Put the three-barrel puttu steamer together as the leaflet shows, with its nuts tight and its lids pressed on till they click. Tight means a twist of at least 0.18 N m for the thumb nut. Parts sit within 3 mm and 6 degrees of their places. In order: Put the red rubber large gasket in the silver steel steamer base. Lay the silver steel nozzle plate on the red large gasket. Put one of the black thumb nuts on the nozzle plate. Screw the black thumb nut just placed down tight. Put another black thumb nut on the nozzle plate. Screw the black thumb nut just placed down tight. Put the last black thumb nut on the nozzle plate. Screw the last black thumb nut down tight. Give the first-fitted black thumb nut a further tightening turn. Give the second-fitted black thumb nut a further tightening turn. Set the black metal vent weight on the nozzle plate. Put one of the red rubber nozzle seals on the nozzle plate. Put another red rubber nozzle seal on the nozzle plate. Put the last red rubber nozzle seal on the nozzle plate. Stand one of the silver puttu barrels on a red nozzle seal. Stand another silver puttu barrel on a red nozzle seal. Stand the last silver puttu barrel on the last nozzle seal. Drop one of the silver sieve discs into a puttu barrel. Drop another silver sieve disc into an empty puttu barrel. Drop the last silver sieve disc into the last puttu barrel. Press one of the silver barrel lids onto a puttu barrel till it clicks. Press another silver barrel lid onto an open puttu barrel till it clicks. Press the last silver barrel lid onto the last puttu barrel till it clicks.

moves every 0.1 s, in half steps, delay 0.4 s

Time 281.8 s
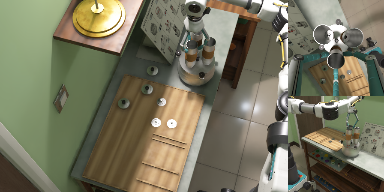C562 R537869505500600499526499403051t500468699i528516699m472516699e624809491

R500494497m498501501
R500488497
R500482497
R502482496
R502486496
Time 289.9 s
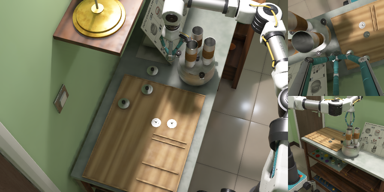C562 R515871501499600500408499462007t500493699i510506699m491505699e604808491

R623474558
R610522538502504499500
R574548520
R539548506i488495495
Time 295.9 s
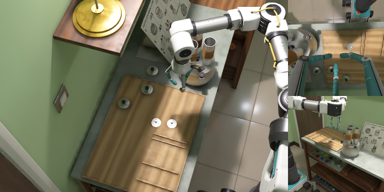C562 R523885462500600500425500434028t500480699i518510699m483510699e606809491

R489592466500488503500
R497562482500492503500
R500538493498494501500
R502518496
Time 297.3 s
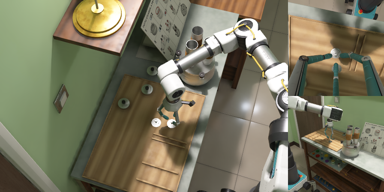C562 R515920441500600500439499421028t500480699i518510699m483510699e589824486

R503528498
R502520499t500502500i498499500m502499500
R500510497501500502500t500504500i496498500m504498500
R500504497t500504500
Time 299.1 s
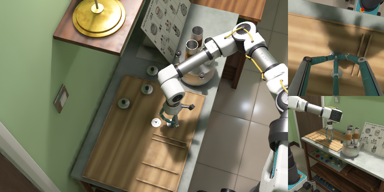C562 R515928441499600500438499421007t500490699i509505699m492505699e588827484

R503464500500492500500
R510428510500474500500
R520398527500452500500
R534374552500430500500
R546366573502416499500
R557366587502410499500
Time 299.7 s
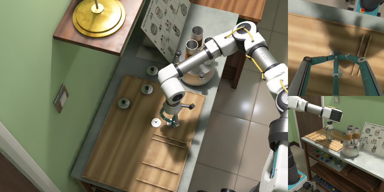C562 R515926441499600500440499420007t500490699i509505699m492505699e588827485

R563368595502406499500
R568372602500406500500
R567374604499406498500
R569376606499406498500
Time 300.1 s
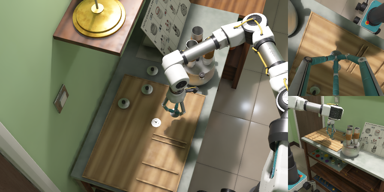C562 R519908449499600500469500405007t500490699i509505699m492505699e597818489

R566376606502406499500
R566376606502406499500
R569376606502406499500m513494495
R570378608502406499500
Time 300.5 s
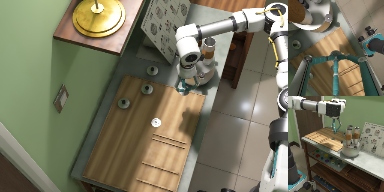C562 R530887466499600500522500402007t500490699i509505699m492505699e616808491

R571386609500406500500
R572416611500408500500
R569452606500414500500
R551498579502430499500
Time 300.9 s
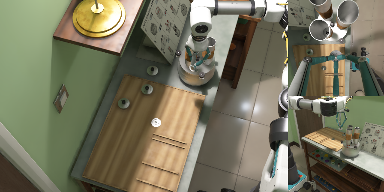C562 R541867484499600499569500428007t500490699i509505699m492505699e630801490

R532528546502448499500m512492495
R513536518502468499500e513504498
R505528504503482500500e509506498
R502514499503492500500
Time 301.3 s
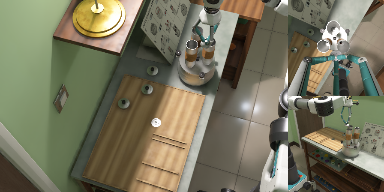C562 R553852503499600499596500472007t500490699i509505699m492506699e639798488

R502504496
hold
hold
R500496497500500500500
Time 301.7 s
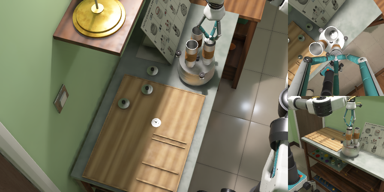C562 R557857509500600499600500496007t500490699i509505699m492505699e642799487

hold
R502500496
R505508494500500503500
R505518494501500504500
R506526495
R504530495
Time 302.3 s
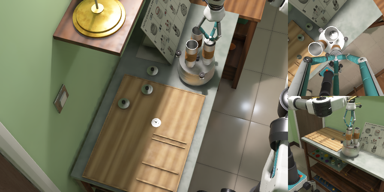C562 R557858509500600500600500497007t500490699i509505699m492505699e642799487

R502532496
R500528497
R500518497
R500508497
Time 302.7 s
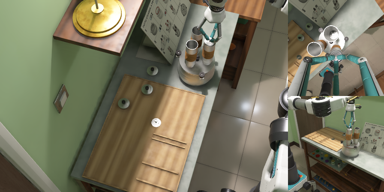C562 R557860509498600500600502497007t500490699i509505699m492505699e644799486

R502502496
hold
hold
hold
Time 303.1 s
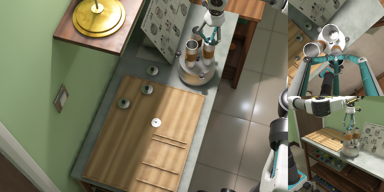C562 R557865509498600500600502497007t500490699i509505699m492505699e645799486

hold
hold
R502496496
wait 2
R501494494t500505498i494496497m506496497
R499492496t500499500i500500501m500500501
Ri501500500m499500500
R500494497t500499500i501501500m499501500
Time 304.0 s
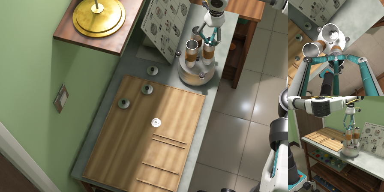C562 R557866509498600500600502497007t500490699i509505699m492505699e645798486

Rt500498500i502501499m498501499
hold
Rm498501500
Rt500499500m498501500
hold
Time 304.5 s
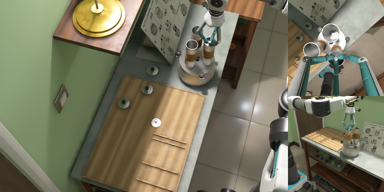C562 R557865508498600500600502497010t500488699i510506699m491506700e645798486

R502488496
R502474496
R490458483500504500500
R466450458500510500500i501501501
R437466425499516498500t500494501i506504501m495503501
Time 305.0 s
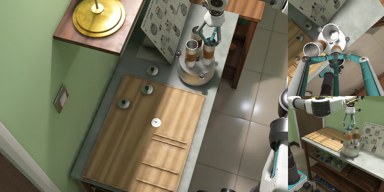C562 R557865509498600500600502497014t500486699i512507699m489507699e645798486

R409498398499520498500t500494500
R396532383500524497500t500495500
R391554377500526500500m498501500
R393564375500526500500e394522514
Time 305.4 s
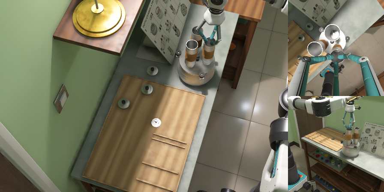C562 R556860507498600500600502495015t500486699i512507699m488508699e643799487

R393570375500526500500e387522509
R393572375500524500500
R394574377500524500500
R395576379498526501500
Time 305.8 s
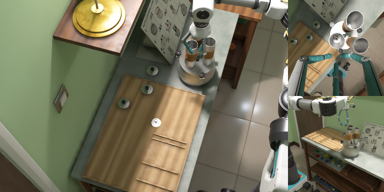C562 R540863489499600500598501482027t500480699i518510700m483510700e628802490

R400584382498526501500
R406598390498526501500
R416616400500524500500
R429630418501524502500
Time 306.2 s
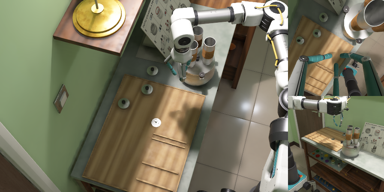C562 R521875469500600500595500468028t500480699i518510700m482511700e607806491

R448640436501524502500e434560464
R468630457500522503500e457552472
R484606475500516503500
R493574488500512503500
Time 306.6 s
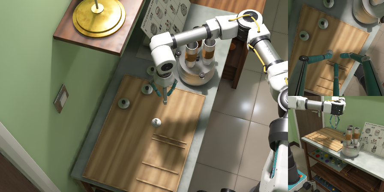C562 R505892451501600499589499454028t500480699i518510700m482511700e586814486

R498544494
R500522497
hold
R500500497
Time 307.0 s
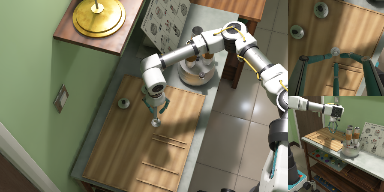C562 R497914443501600499583499444028t500480699i518510700m482511700e575824481

hold
hold
R500510497
R502524499
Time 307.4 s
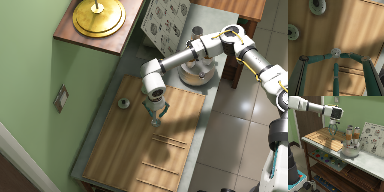C562 R497920443500600499581500441028t500480699i518510700m482511700e575826480

R503534498
R503536498
R502528499
R500518497t500502500i497498500m503498500
Rt500505500i495497500m505497500
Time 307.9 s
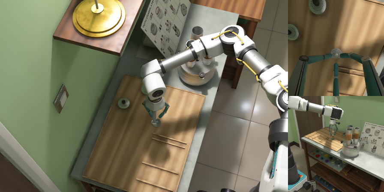C562 R497922443500600499581500441028t500480699i518510700m482511700e575828480

R503504498
R502502499t500505500i495497500m505497500
Rt500505500i495497500m505497500
Ri495497500m505497500
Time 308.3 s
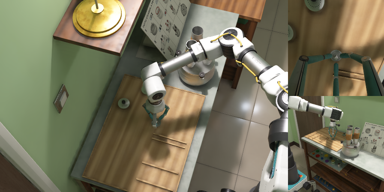C562 R497927443500600499581500441027t500480699i517510700m483510700e574829479

Rt500505500i495497500m505497500
Rt500505500i499499499m501499499
Rt500503498i494497497m505497497
Rt500507497i489493495m511493495
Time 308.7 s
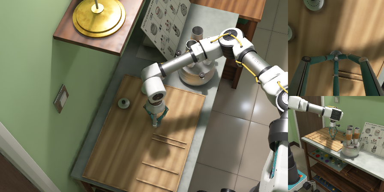C562 R497928443500600499581500441012t500487699i511506700m489506700e574829479

Rt500510495i484490493m516491493
R502490496i485491494m515492494
R502476496i485492494
R505448504t500509497
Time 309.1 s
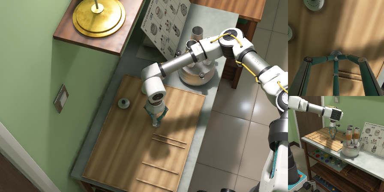C562 R497928443500600499581500441008t500489699i509506700m491505699e574830479

R512416516
R526388535502502499500
R539370556
R550366575
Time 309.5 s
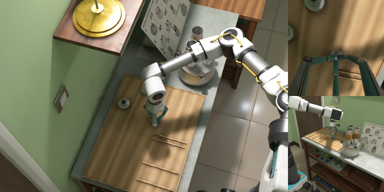C562 R497926443500600499581500441006t500490698i508505699m492505699e574829479

R559366586
R563370592500502500500
R566370596
R567374597
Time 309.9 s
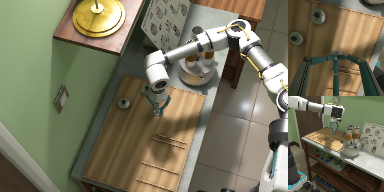C562 R501908449500600500581500441006t500490698i508505699m492505699e580822483

R567374597
R565374598500502497500
R567376600
R567378600
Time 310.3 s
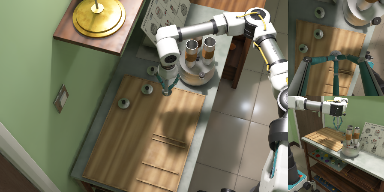C562 R511887465499600500580501440006t500490698i508505699m492505699e595812489

R568380602
R571400602500502500500
R572434604
R560478588
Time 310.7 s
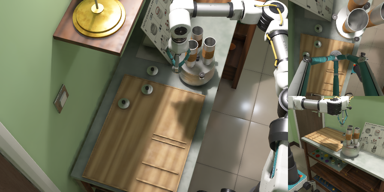C562 R522867482499600500579500439006t500490698i508505699m492505699e609805491

R541516559
R520534527
R508532507
R502518499
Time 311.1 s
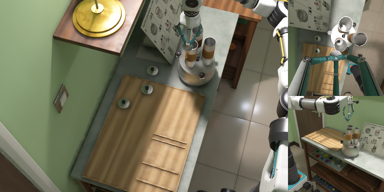C562 R534852500499600499579500439006t500490698i508505699m492505699e619801491

R502506496
hold
hold
hold
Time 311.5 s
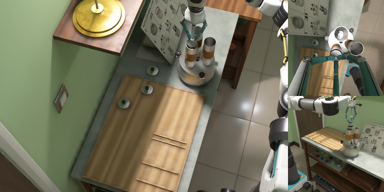C562 R537856505500600500579500439006t500490698i508505699m492505699e624801491

R501506494503500498500
R502516493505500496500
R501526492505500496500
R501530494
R502530496502500499500
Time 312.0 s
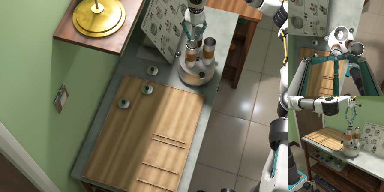C562 R537857505500600500579500439006t500490698i508505699m492505699e624801491

R502528496
R502522496
R500514497
hold
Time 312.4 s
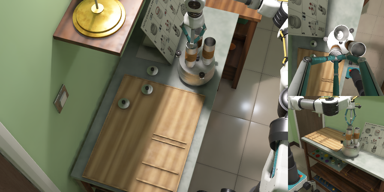C562 R537862505502600502579500439006t500490698i508505699m492505699e624802491

hold
hold
hold
R502496496t500504499i492496497m507497497
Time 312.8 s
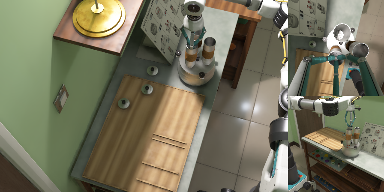C562 R538866505502600502579500439006t500490698i508505699m492505699e624803491

R502494496t500501500i500500501m500500501
Rt500499500i501500500m499500500
Rt500498500i501501500m499501500
Ri501501499m498501499
Rt500499500
